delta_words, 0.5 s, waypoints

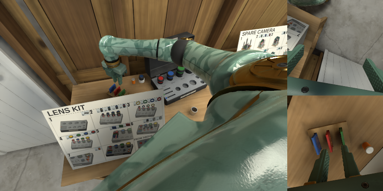R -136 516 454, 0 100 -1, 85 -1 -53, 24. L -414 316 -13, 0 100 -1, -91 -1 -42, 110. Base. Head -42 55. Camera 1443, 0 82 57, 100 0 0

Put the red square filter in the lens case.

R left 11 down 24 away 12 tipaway 1 L right 0 B500500500 E501500
